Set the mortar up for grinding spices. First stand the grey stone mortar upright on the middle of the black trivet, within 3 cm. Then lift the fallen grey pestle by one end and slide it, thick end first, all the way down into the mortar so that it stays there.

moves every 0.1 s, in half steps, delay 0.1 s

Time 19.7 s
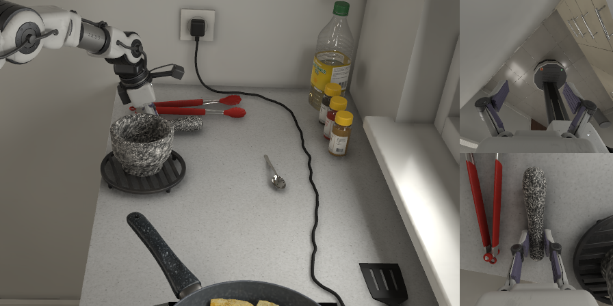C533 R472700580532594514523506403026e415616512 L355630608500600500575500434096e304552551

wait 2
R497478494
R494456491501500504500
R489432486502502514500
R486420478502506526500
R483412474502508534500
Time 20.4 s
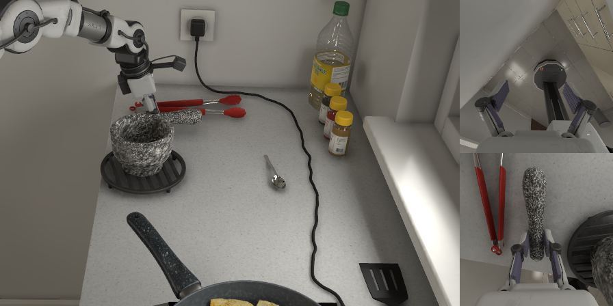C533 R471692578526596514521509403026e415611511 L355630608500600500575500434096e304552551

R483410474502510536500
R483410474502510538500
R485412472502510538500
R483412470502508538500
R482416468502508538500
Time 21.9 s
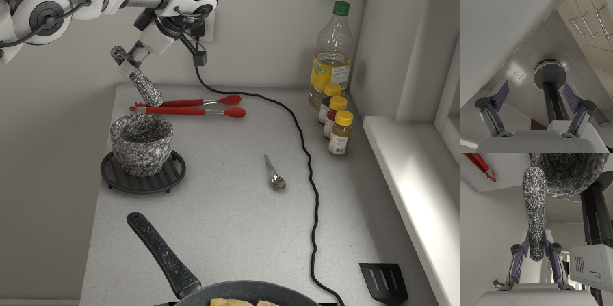C533 R461646549439576524482516403026e433593486 L355630608500600500575500434096e304552551

R490494443500506524500
R491496461501502516500
R494498479499502508500
hold
R495496497500500500500
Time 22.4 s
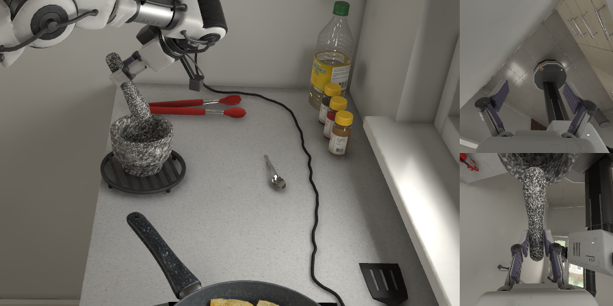C533 R460646538429565527476514404026e438589476 L355629608500600500575500434096e304552551

R496496499
hold
R496508499
R495528497
R493550497
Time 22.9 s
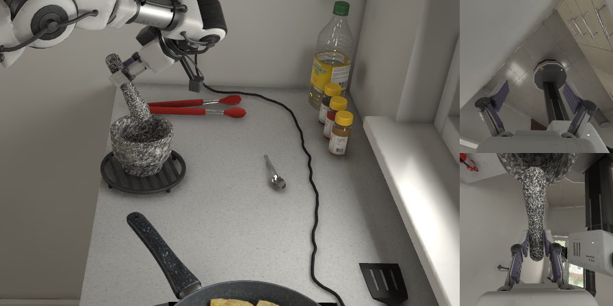C533 R460647538429565527476514404026e438590476 L355629608500600500575500434096e304552551

R491562497
R491566497
R491564497
R491552497
R493538497
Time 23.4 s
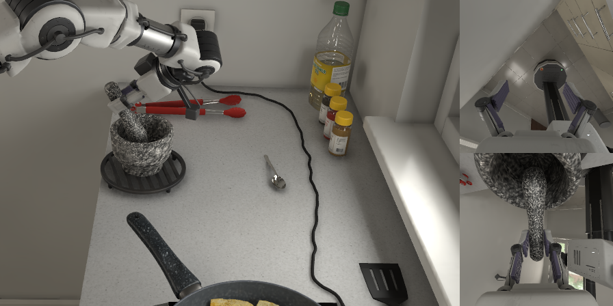C533 R459663538429565527476514404026e440595478 L355630608500600500575500434096e304552551

R496524499
R496520499
R496512499
R498504498
hold
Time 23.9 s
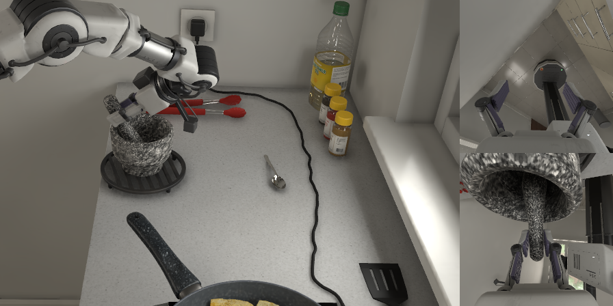C533 R458669538429565527476514404026e440598479 L355629608500600500575500434096e304552551

hold
hold
R498498498
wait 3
R498500498500500500529
hold
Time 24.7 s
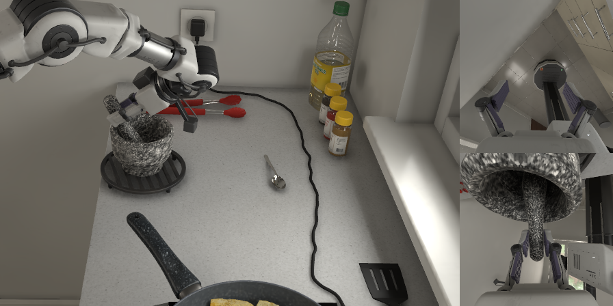C533 R458669538429565527476514404026e441598479 L355630608500600500575500434096e304552551

hold
hold
R502490498
R515474491
R528456487
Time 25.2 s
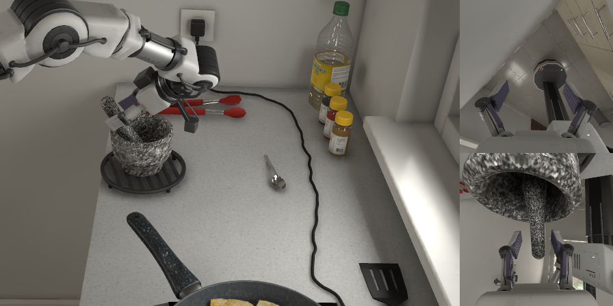C533 R459668538429565527476514404055e441598479 L355630608500600500575500434096e304552551

R537440481
R539426481
R541416481
R536414484
R526432487
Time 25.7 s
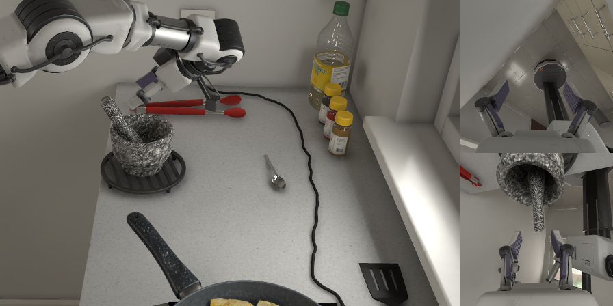C533 R469652534429565527476514404055e443599476 L355629608500600500575500434096e304552551

R515454491
R503478495
hold
hold
hold
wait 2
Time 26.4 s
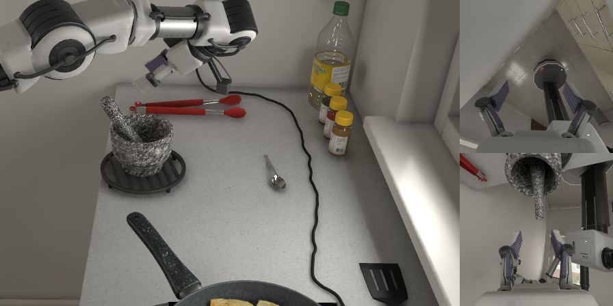C533 R472644533429565527476514404055e444601476 L355629608500600500575500434096e304552551

R492500499
hold
hold
hold
hold
hold
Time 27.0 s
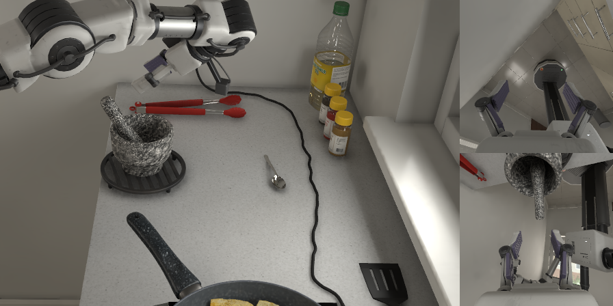C533 R472644533429565527476514404055e444601476 L355629608500600500575500434096e304552551

hold
hold
hold
hold
hold
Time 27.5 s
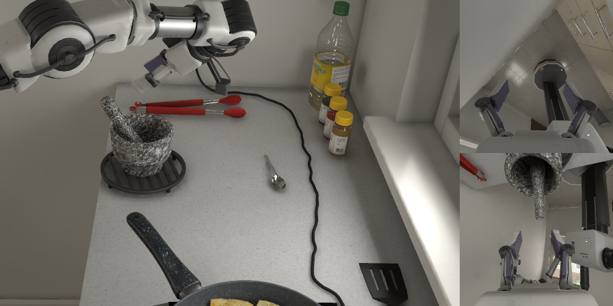C533 R472644533429565527476514404055e444601476 L355629608500600500575500434096e304552551

done
